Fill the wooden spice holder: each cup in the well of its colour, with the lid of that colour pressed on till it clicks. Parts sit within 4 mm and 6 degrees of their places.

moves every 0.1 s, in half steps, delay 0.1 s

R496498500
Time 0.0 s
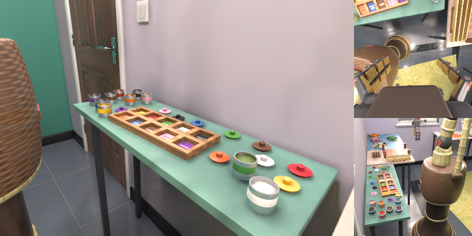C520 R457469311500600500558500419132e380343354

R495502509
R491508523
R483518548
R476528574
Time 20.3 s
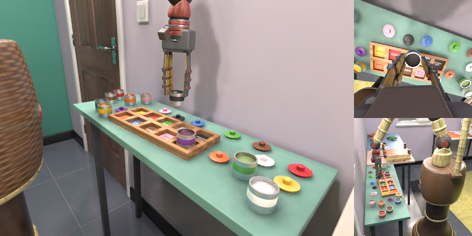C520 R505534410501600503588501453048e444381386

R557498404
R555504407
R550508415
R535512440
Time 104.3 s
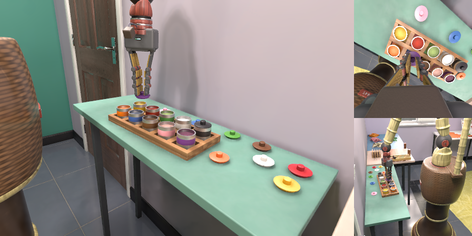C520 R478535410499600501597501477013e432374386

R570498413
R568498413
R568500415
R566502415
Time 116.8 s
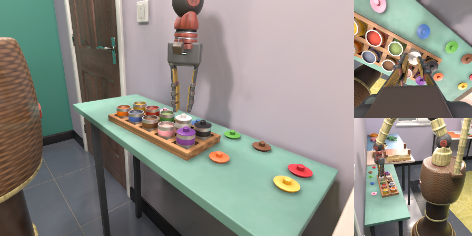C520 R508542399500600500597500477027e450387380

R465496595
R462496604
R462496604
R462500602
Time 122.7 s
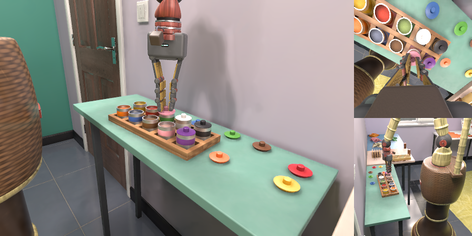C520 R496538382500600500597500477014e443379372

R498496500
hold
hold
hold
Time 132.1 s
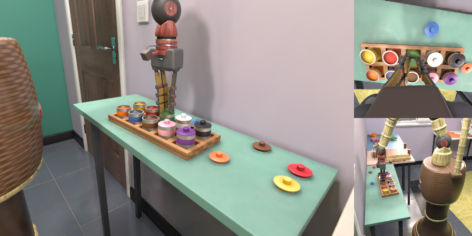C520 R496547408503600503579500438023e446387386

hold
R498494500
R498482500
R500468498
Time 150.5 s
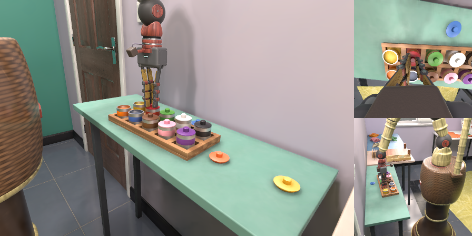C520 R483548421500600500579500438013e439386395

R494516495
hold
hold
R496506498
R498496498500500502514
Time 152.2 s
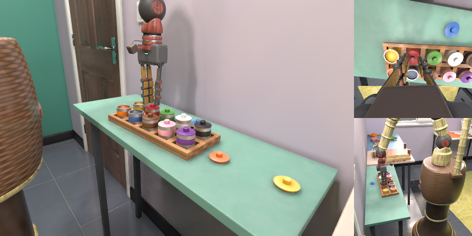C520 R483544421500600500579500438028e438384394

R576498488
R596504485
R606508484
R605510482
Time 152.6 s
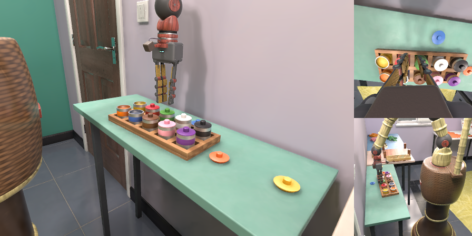C520 R498543419499600500579501438028e445387392

R597518483
R584526485
R553532492
R527528497
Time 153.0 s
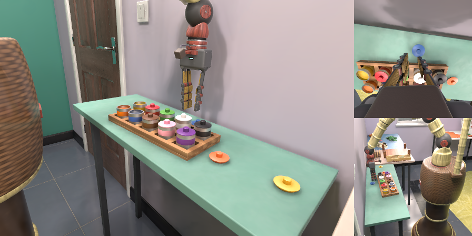C520 R519548415499600500579501438028e457398390

R504516498
R498502500
hold
hold
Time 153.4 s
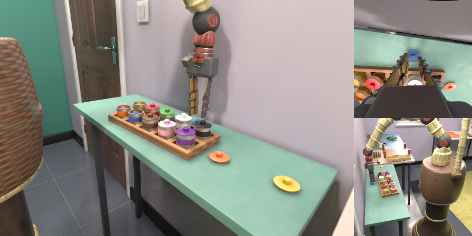C520 R523552415499600500579500438028e459402390

R498498500
hold
R498498500
hold
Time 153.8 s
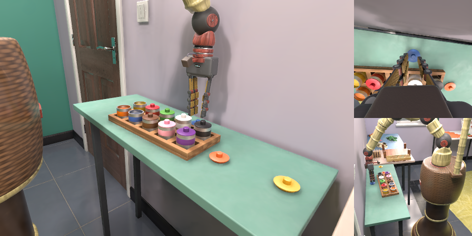C520 R523553415500600500579500438027e459402390

hold
R496496502
hold
hold
R500512498
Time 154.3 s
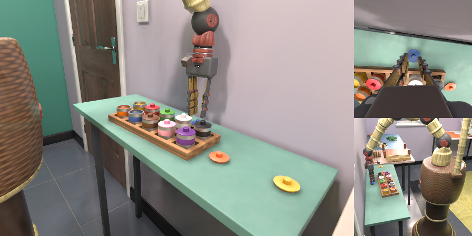C520 R522553415500600500579500438028e459402390

R502526498500500500482
R500530498
R500520498
R498510498
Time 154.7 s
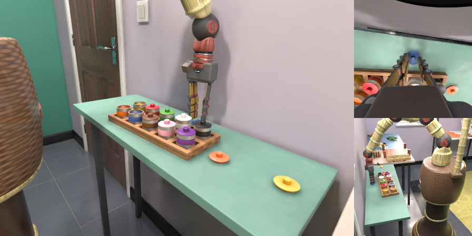C520 R523557415499600500579500438027e461406391

R496500500
hold
hold
hold
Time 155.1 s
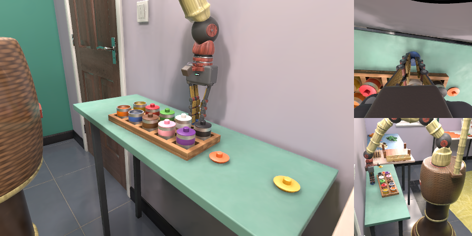C520 R523559415500600500579500438014e461407391

R498498500500500500495
hold
hold
R498480498
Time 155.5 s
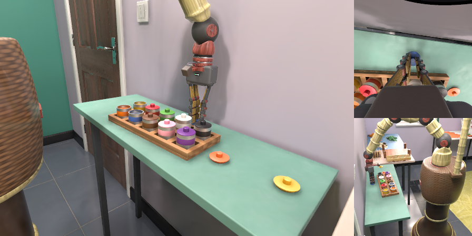C520 R523559415500600500579500438013e461407391

R494458497
R480430498
R460416496
R437416491
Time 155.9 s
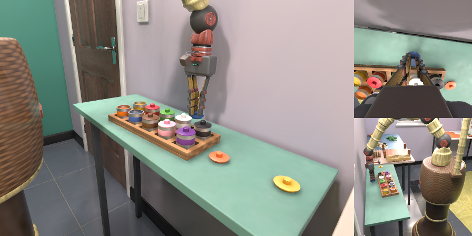C520 R520549414500600500579500438013e458401390

R415430488
R399452487
R391470486
R387486485
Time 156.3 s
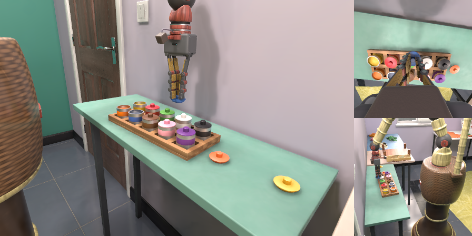C520 R502537412501600500579500438013e445384387

R387494483
R389502484
R399506485
R425512488
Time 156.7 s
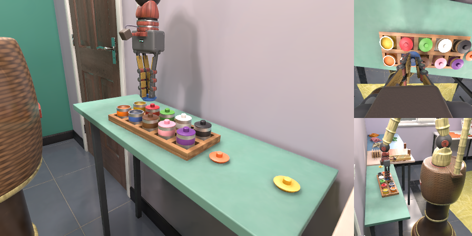C520 R478536409500600500579500438013e433376386

R455516493
R482510496
hold
hold
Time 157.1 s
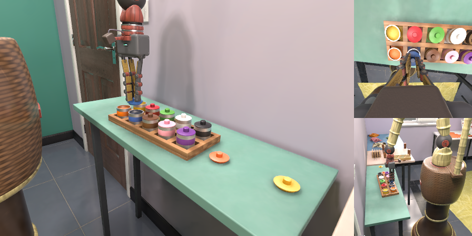C520 R470539408500600500579500438013e430375387

R498496498
hold
hold
R500512498
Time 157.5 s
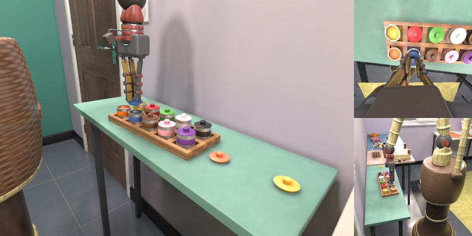C520 R470539408500600500579500438013e430375386

R502526498
R502532498
R502530500500500498500
R496524498
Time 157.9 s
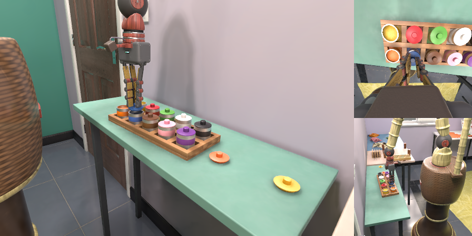C520 R471545408499600500579500438013e433379388

R494518495
R496514496
R494518495
hold
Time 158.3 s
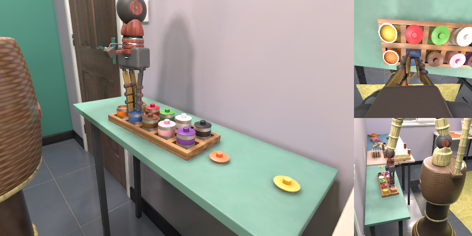C520 R471548408501600500579500438013e435382389

hold
R496506498
R498496498500500502514
R498494498
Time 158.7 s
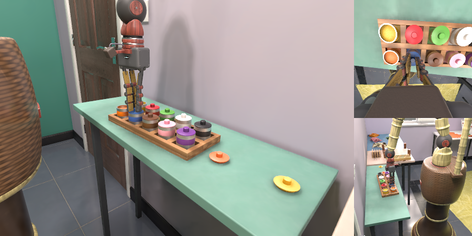C520 R471548408501600500579500438013e435382389

hold
hold
hold
hold
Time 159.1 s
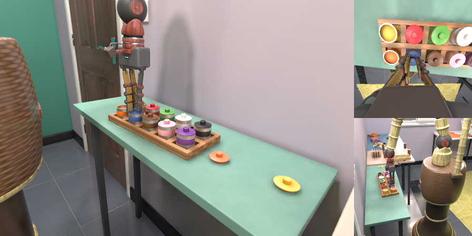C520 R470547408500600500579500438021e435381389

hold
hold
R498494500
R498482500
R502468496
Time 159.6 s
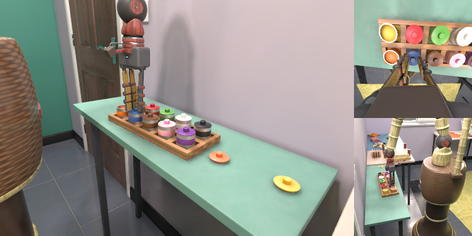C520 R470547408500600500579500438027e435381389

R518470482
R538478466
R562488447
R582494433
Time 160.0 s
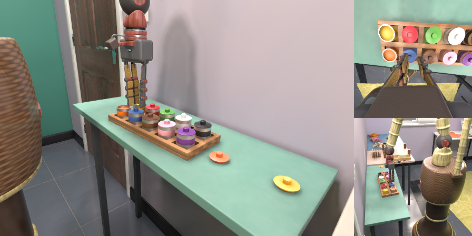C520 R474542405500600500579500438027e434378385

R587498425
R589500425
R587500427
R585500427
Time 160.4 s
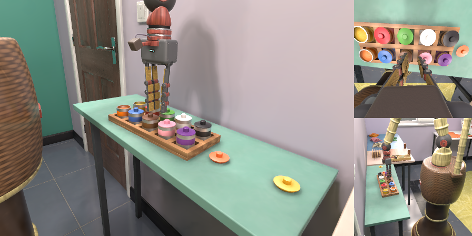C520 R493542390499600501579501438027e443381376

R587500427
R587500427
R589500427
R586500429
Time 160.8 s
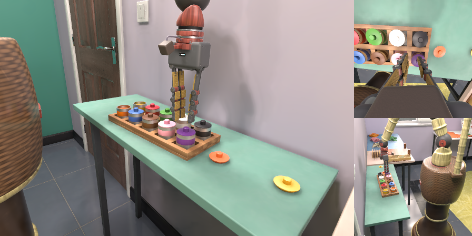C520 R511542374499600501579501438027e452387366

R586500429
R584500429
R584500429
R586500429
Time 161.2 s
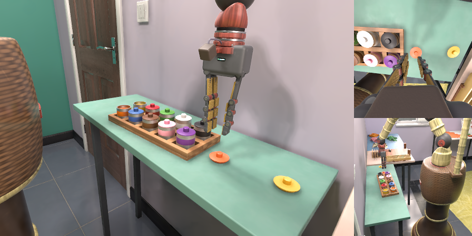C520 R530543359499600501579501438027e461395358

R586502429
R584506431
R578518434
R569530443
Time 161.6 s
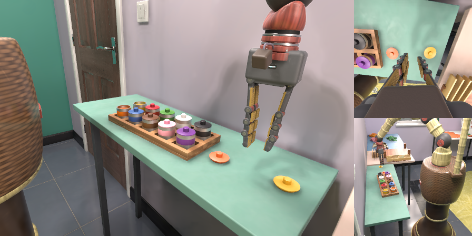C520 R549544343499600500579501438027e470406349

R542534462
R520530484
R502516496
hold
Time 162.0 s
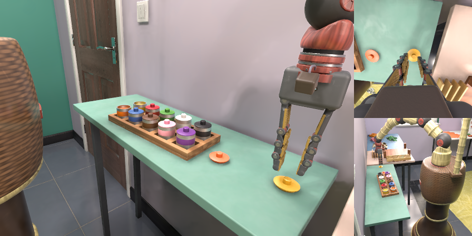C520 R560552334499600500579501438027e476419345

hold
hold
hold
hold
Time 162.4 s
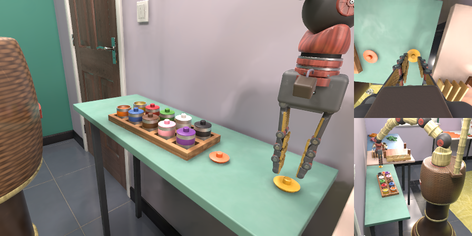C520 R560553334500600500579500438027e476419345

hold
R498494502
hold
hold
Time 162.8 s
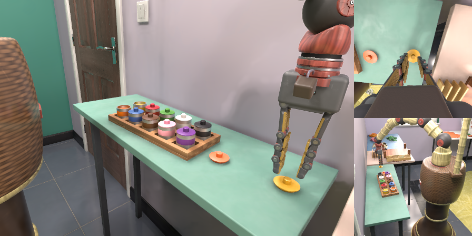C520 R560552334500600500579500438027e476419345

hold
R498512500
R498524500500500500482
R496530500
R498520500
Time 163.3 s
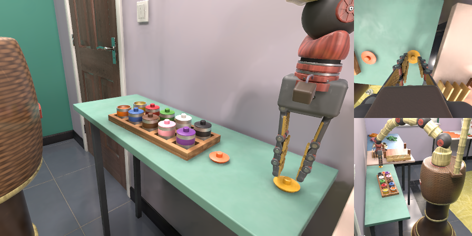C520 R560556334499600500579500438027e477422345

R496508500
hold
hold
hold
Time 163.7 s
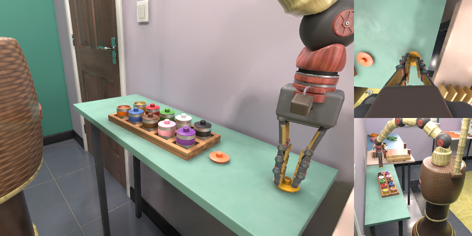C520 R560559334500600500579500438014e477424345

hold
R498498500500500500495
hold
hold
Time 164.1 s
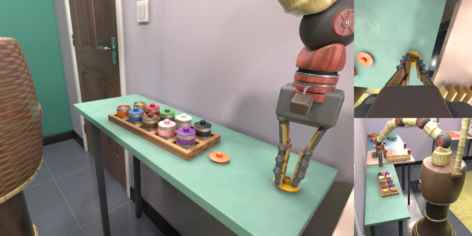C520 R560559334500600500579500438013e478424344

R496480502
R493460505
R486432515
R473418527
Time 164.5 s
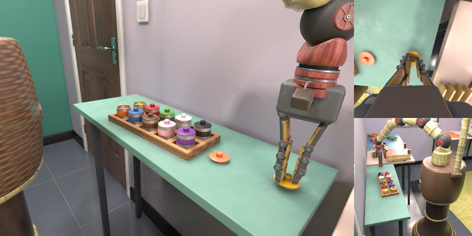C520 R560556334500600500579500438013e477421345

R457418545
R441430562
R429450573
R427466578
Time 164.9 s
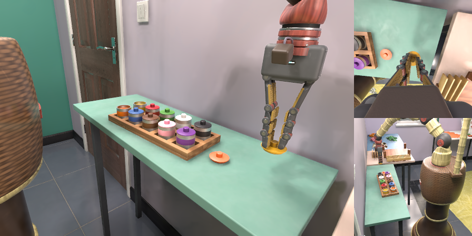C520 R552540343501600500579499438013e469404350

R425480580
R423488580
R422492582
R422496582
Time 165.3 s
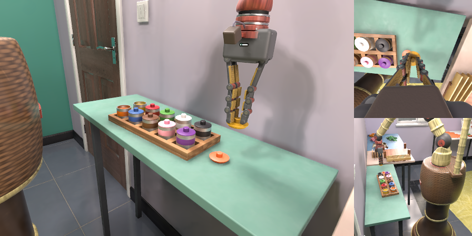C520 R536536360500600499579499438013e460392359

R422496582
R423496580
R423496580
R423498580
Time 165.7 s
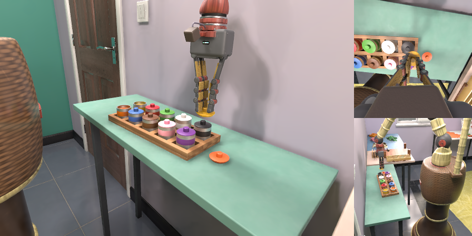C520 R520535378500600499579499438013e453385368

R423498580
R423496580
R422496582
R422496582
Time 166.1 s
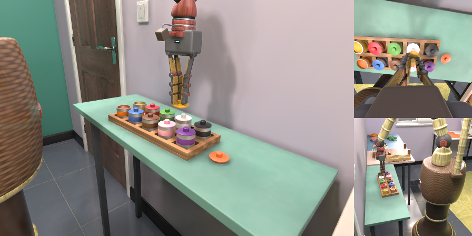C520 R504535395500600499579499438013e445381378

R423496580
R425498580
R425498580
R425498580
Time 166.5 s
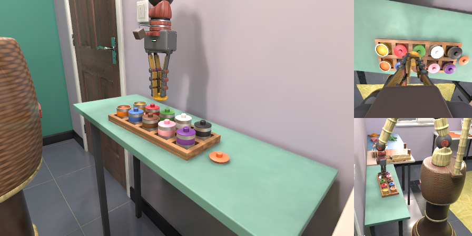C520 R488535413500600499579499438013e436378388

R429502577
R434508569
R452512549
R473514527
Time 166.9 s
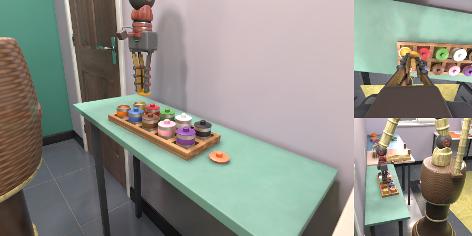C520 R473536429500600499579499438013e429377397

R489508511
hold
R500496498
hold
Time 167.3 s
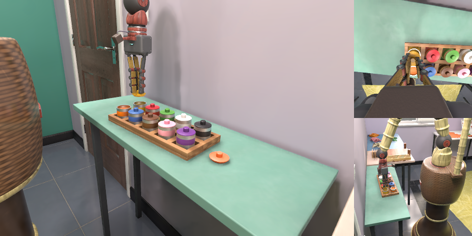C520 R469539434500600500579500438013e428379400

hold
hold
R500498496
hold
R500498496
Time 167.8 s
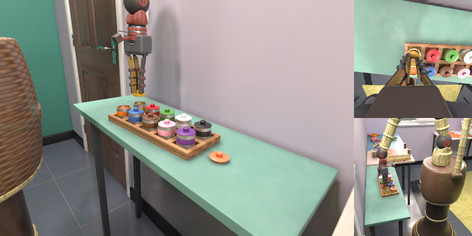C520 R469539434500600500579500438013e428379400

hold
hold
R502510496
R504524496
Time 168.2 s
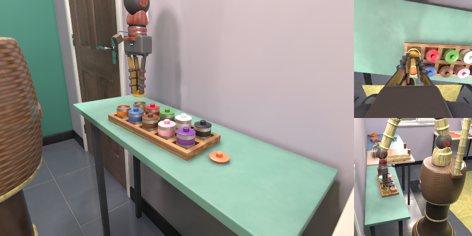C520 R469539433500600500579500438013e428379400

R502532498
R500530498
R498526496
R496520496
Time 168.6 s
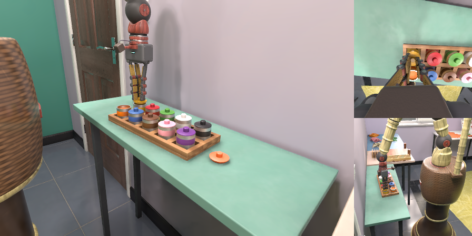C520 R470546433499600500579500438013e431384403

R496514496
R495518493
hold
hold
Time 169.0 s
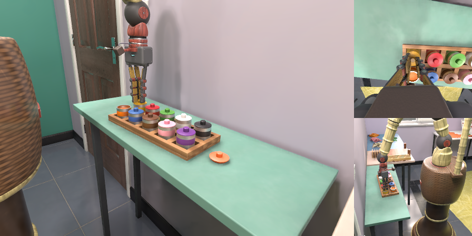C520 R470548433500600501579500438013e432385403

R496506496
R498496498498500500514
R498494498
R498494498500500500500
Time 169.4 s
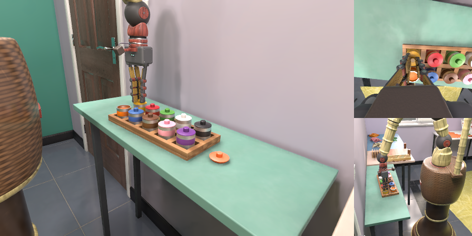C520 R470548433500600500579499438013e432385403

R498494496
hold
hold
R500496498
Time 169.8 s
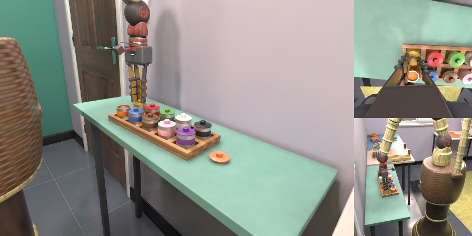C520 R470547433500600500579500438025e432385403

hold
R500494498
R498482498
R501470494
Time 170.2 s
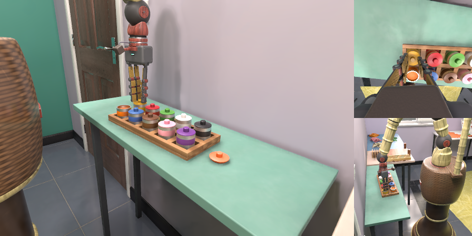C520 R470547433500600500579500438027e432384403

R512468479
R528476463
R549484441
R561492424
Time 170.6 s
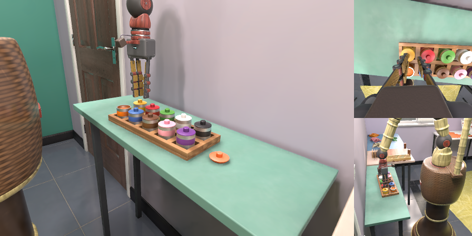C520 R474541428500600500579500438027e431381399

R568494415
R568496413
R568496413
R568496413
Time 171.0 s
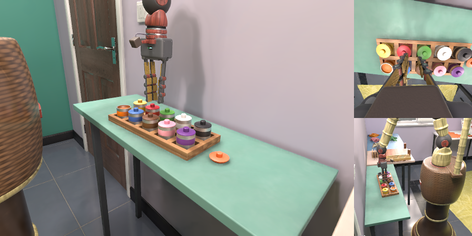C520 R488541411500600500579501438027e438381389

R568496415
R566498413
R568496415
R568498415
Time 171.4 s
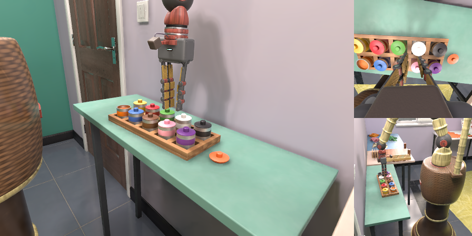C520 R503540392499600501579501438027e446383378

R568498415
R568498415
R568502417
R563512419
